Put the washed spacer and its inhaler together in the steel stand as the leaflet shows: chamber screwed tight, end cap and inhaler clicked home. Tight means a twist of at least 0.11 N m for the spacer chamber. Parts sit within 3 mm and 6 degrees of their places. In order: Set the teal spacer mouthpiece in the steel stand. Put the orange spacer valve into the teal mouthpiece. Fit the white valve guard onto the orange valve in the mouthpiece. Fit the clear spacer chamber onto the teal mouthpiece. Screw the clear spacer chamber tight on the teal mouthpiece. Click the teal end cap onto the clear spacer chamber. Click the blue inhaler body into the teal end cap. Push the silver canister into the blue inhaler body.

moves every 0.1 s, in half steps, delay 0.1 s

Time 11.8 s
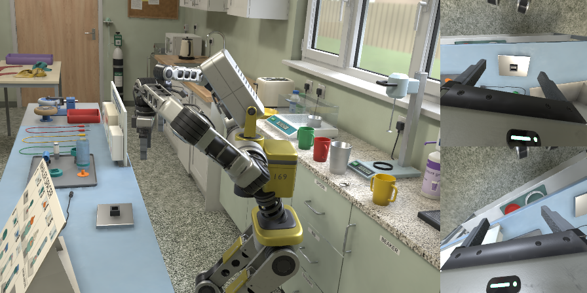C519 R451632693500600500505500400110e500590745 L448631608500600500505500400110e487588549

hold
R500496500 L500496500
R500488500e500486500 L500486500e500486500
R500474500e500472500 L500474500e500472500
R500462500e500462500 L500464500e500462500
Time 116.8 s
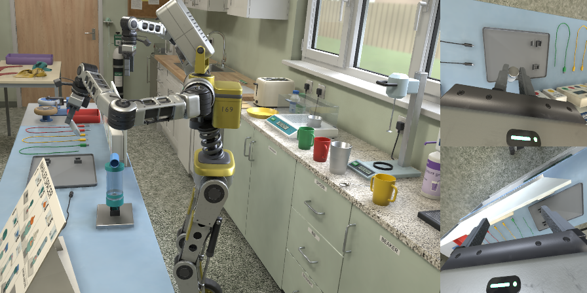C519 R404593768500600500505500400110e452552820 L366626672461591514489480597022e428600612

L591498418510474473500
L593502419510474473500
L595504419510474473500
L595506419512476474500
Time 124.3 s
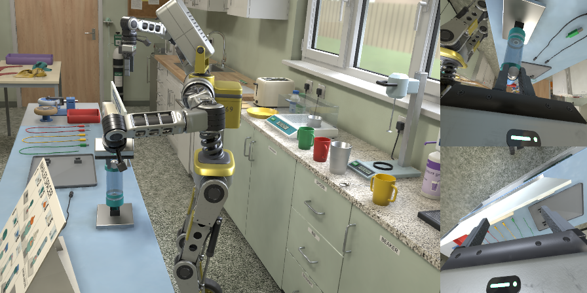C519 R404593768500600500505500400110e452552820 L427636587485576563403500477022e500591584

hold
hold
L500500500500500500514
hold
hold
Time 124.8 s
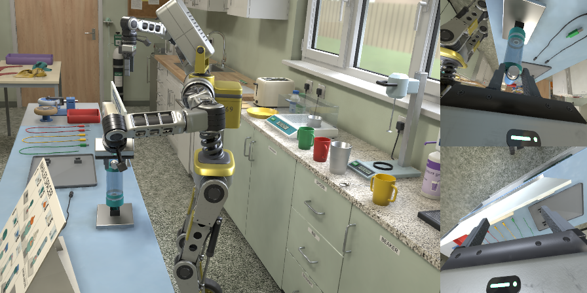C519 R404593768500600500505500400110e452552820 L427636587485576563403500477036e501591584

hold
L500498498
L502496491
L504492483
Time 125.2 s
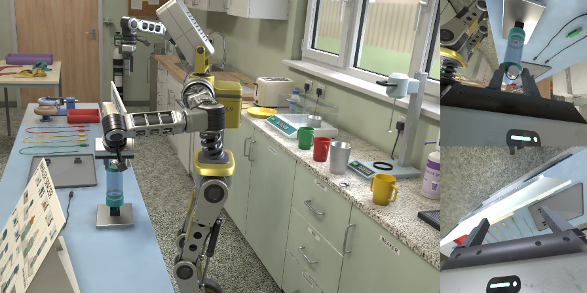C519 R404593768500600500505500400110e452552820 L427636587485576563403500477036e501591584

L507488471
L516478465
L524466465
L530458470
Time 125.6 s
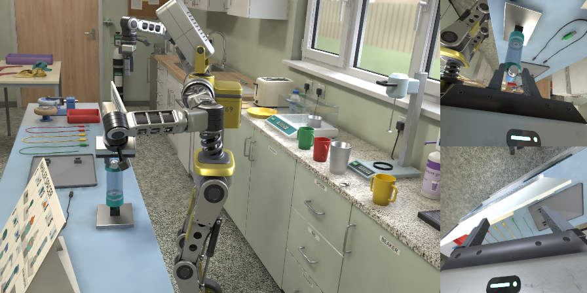C519 R403593768500600500505500400110e452552820 L430632580485576563403500477036e500591584

L534456479
L530462488e517500504
L522472497e513502503
L512484499e509502502
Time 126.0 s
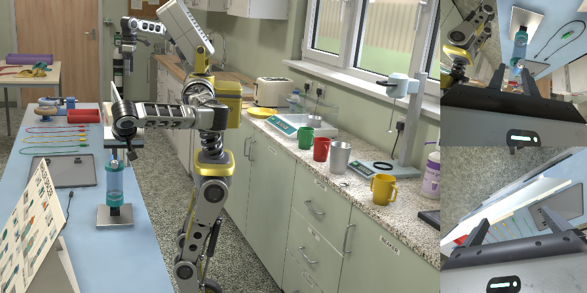C519 R404593768500600500504500400110e452552820 L437623576485577563403500477036e502590584

L504494501500500500500
hold
hold
L500500500
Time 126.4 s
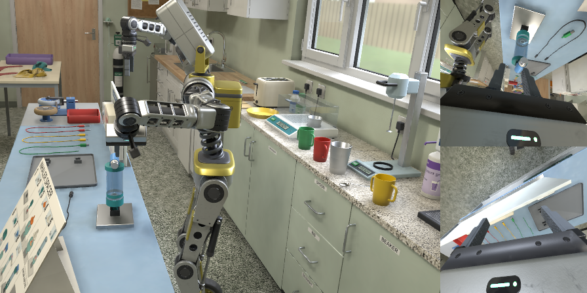C519 R404593768500600500505500400110e452552820 L438621576485577563403500477036e504590584

hold
hold
hold
hold
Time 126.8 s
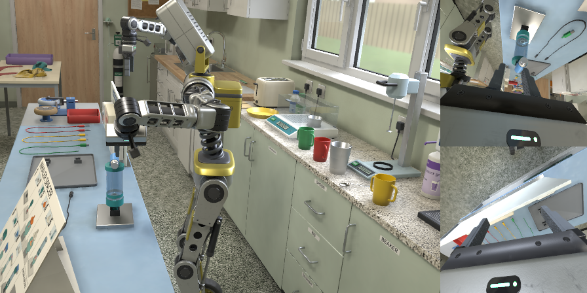C519 R404593768500600500505500400110e452552820 L438621576485577563403500477036e504590584

hold
hold
hold
hold
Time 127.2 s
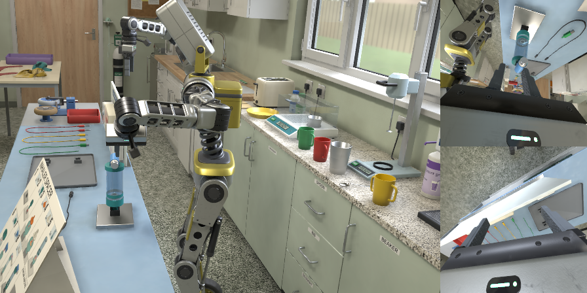C519 R404593768500600500505500400110e452552820 L438621576485577563403500477036e504590584

done
